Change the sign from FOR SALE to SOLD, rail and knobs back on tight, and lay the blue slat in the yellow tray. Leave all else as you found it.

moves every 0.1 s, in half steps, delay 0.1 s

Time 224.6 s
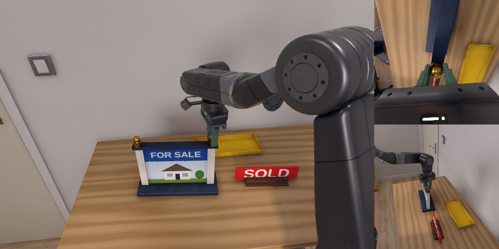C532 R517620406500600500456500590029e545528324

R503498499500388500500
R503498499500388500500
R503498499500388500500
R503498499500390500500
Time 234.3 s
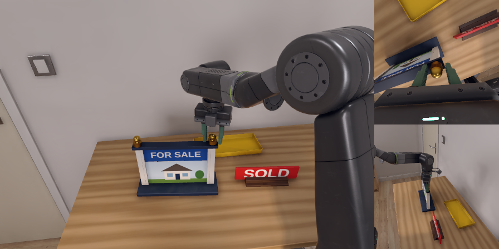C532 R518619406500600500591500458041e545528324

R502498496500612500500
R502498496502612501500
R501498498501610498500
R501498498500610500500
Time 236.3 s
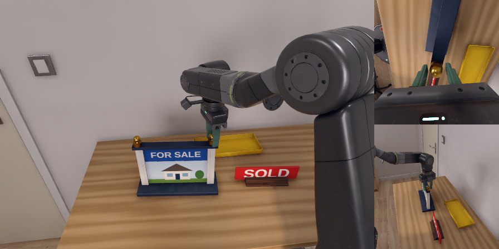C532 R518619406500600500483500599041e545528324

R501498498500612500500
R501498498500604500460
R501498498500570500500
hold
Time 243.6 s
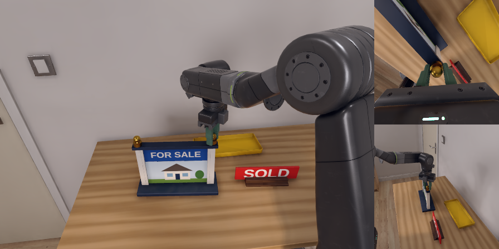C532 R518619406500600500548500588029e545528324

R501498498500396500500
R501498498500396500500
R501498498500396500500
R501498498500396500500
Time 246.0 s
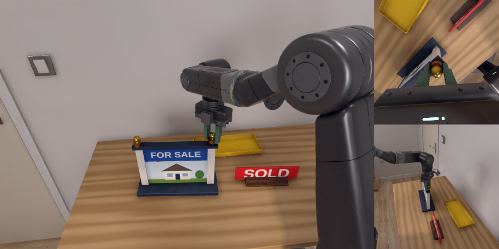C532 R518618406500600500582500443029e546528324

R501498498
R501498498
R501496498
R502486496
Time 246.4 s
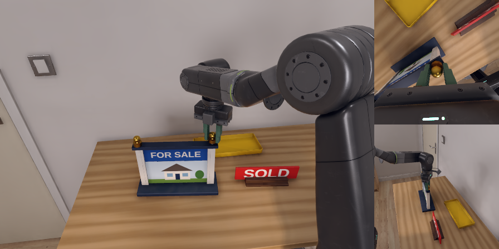C532 R518617406501600500588499452029e545528323

R502476496499504502500
R508472493499514502500
R515478487500522500500
R525494474500530500500
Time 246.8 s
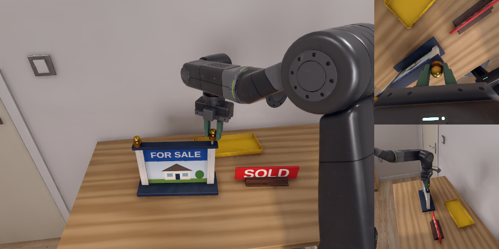C532 R518613406500600500584500446029e546527322

R536508462500534500500
R543518456500536500500
R545520455500538500500
R544520454500538500500
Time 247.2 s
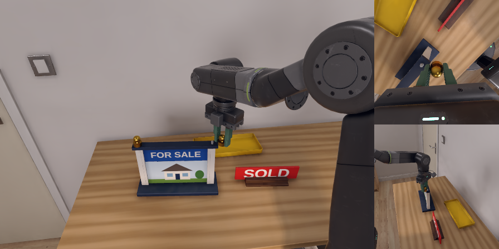C532 R526616398500600500568500427029e551524316

R544520454500536500500
R543522456500536500500
R542524458500538500500
R538526461500538500500
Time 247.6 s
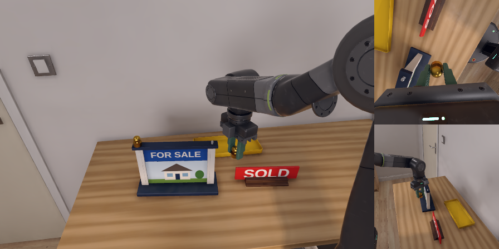C532 R535621389500600500545500411029e555521310

R535528463500536500500
R531532468500536500500
R527534471500536500500
R525538474500538500500
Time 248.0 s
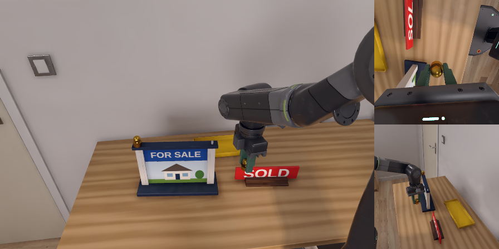C532 R543629381500600500516500401029e559519305

R522542477500538500500
R517546482500536500500
R516548485500536500500
R512550488500538500500
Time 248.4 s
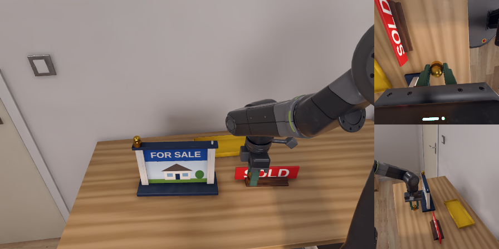C532 R546637377500600500491500400029e559519307

R509554491500538500500
R505558494500536500500
R502560496500536500500
R502562496500536500500
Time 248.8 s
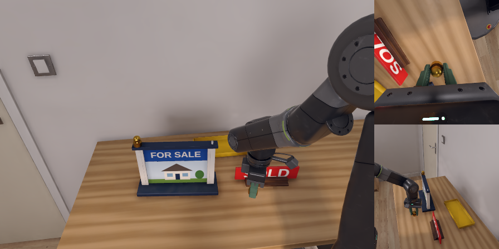C532 R548651376500600500461500408029e555523316

R501560498500536500500
R501554498500532500500
R501544498500526500500
R501536498500516500500
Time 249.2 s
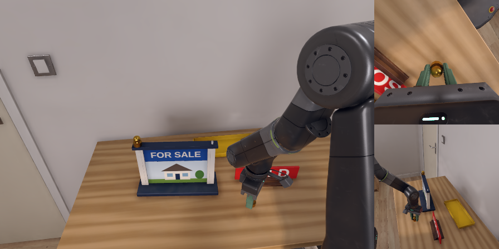C532 R548663376500600500440500420029e551527325

R501528498500508500500
R501526498
R501524498502500501526
R501516498
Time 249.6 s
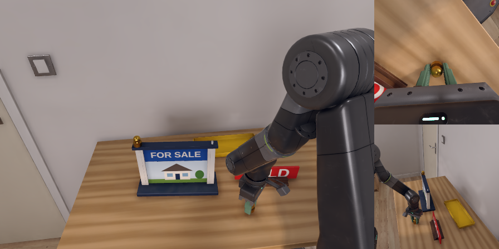C532 R548669376500600500437500422029e550530329

hold
hold
hold
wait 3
R501478498
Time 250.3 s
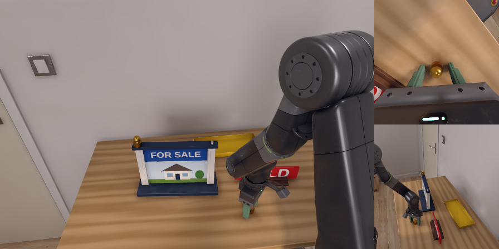C532 R548670376500600500438500422055e549531331

R500456500
R501434498500504500500
R498420499500510500500
R488406503500518500500
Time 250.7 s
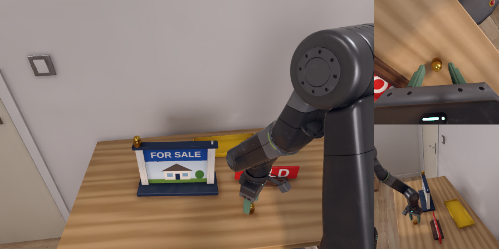C532 R548662376500600500437500423055e552527324

R472400509500526500500
R451406515500530500500
R433418521500530500500
R417436527498528499500
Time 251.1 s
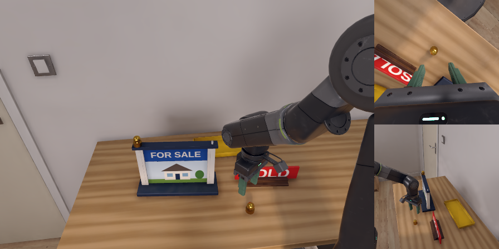C532 R542642378500600501424500435055e556521311

R408448532499526502500
R402454534499524502500
R403456532500524500500
R403456532500526500500
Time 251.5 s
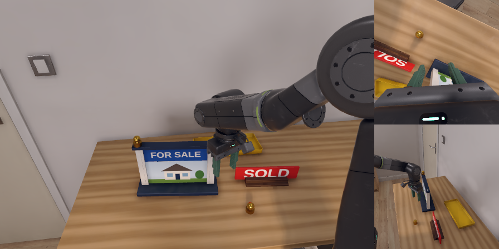C532 R523630384500600500413500451055e550522311

R403456532499526502500
R403456532499524502500
R403456532502524501500
R403454532502526501500
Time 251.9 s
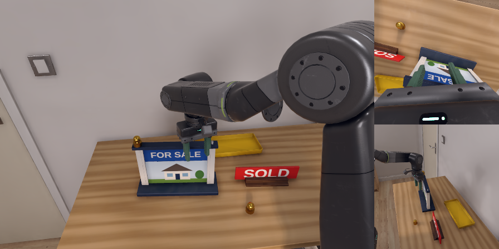C532 R501620391500600500405500468055e541526316

R404454530499526502500
R404456530499524502500
R405456533502524501500
R405454533502524501500
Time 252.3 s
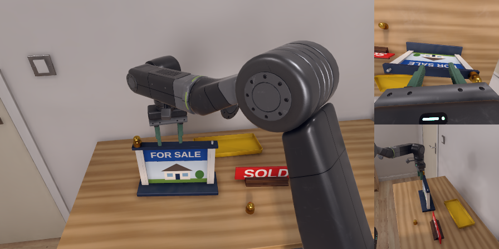C532 R478610399500600500401500489055e526536324

R407456529499524502500
R419462526499522502500
R434472522502518501500
R458492514502514501500
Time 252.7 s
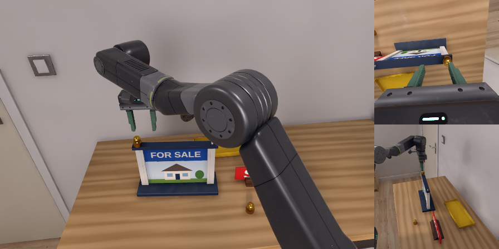C532 R460602405500600499400500504055e516546331

R480512506502512501500
R495512502
R501504498499502502500
hold
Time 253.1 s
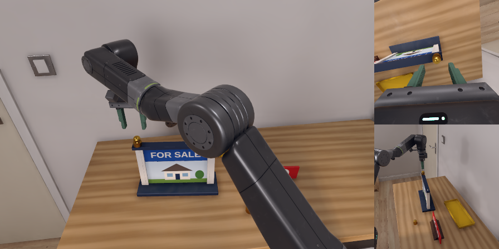C532 R454603407500600500401500513055e510552334

hold
R501504498502506501500
R501514498502514501500
R504526497500524500500
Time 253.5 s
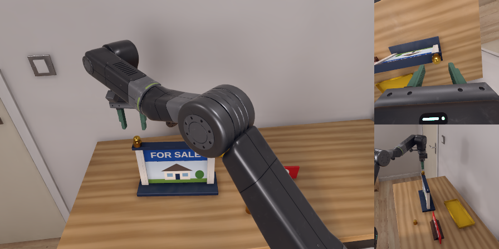C532 R454604407500600500401500515055e511552334

R503534499500532500500
R503538499500536500500
R503540499500538500500
R504538497500536500500
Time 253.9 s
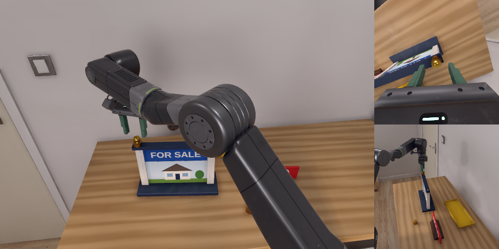C532 R454611407500600500407500536055e511552334

R504536497500534500500
R501526498502526501500
R501518498502518501500
R502508496500510500500
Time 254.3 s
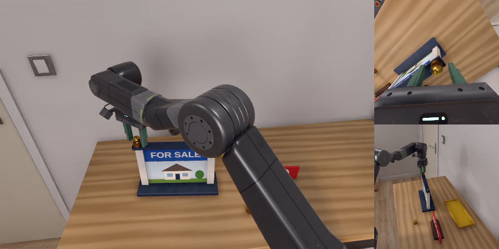C532 R454619408500600500418500557055e510552334

hold
hold
R503496499500500500460
R503496499500500500460
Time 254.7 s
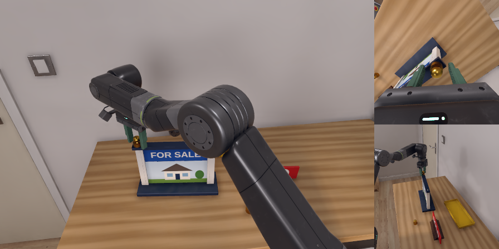C532 R454620407500600500421500561055e510552334

R503498499500500500460
hold
R502498496500500500466
hold
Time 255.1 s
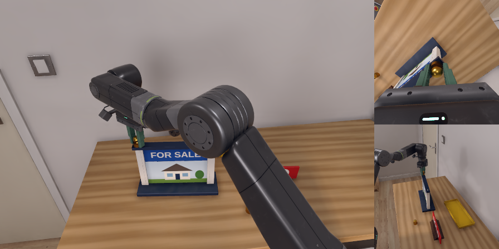C532 R454620407500600500421500561029e510553334

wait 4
R501498498502456501500
R501498498502410501500
R501498498500392500500
R501498498500394500500
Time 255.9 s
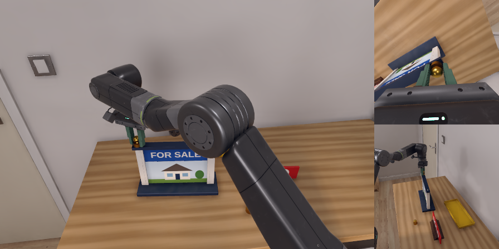C532 R454620407500600501406500533029e510552334

R501498498500394500500
R501498498500392500500
R501498498500392500500
R501498498500392500500
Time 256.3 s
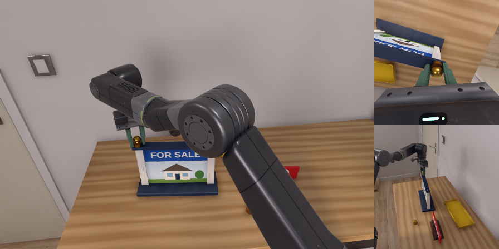C532 R454620407500600501410500456029e510552334

R501498498500392500500
R501498498500392500500
R501498498500392500500
R501498498500392500500
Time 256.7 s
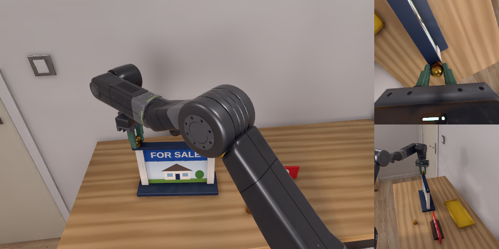C532 R454620407500600500468500405029e510552334

R501498498500392500500
R501498498500394500500
R501498498500394500500
R501498498500392500500
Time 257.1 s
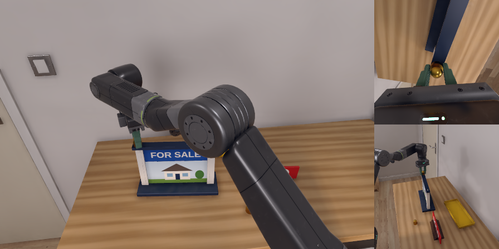C532 R454620407500600500545500411029e510552334

R501498498500392500500
R501498498502392501500
R501498498502392501500
R501498498502392501500
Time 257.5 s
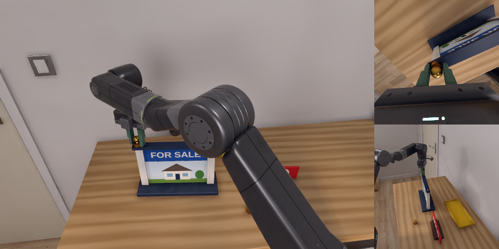C532 R454620407500600500595500470029e510552334

R501498498500392500500
R501498498500400500500
R501498498500436500500
hold
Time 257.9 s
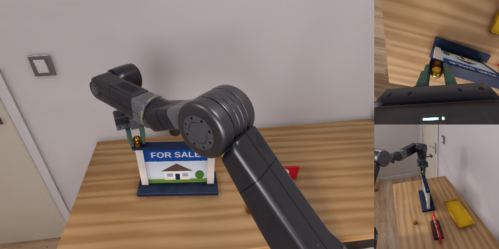C532 R454620407500600500586500550029e510553334

hold
R501498498502500501500
hold
hold
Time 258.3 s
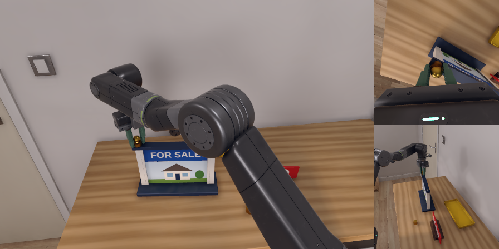C532 R454620407500600500584500555029e510552334

R501498498500496500512
R501498498500498500500
R501498498500538500500
R501498498502584501500
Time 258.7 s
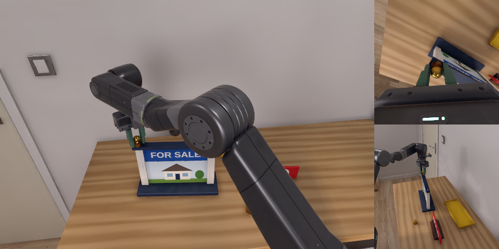C532 R454620407500600500583500556029e510553334

R504498497502608501500
R504496497500612500500
R503496499500612500500
R503498499500612500500
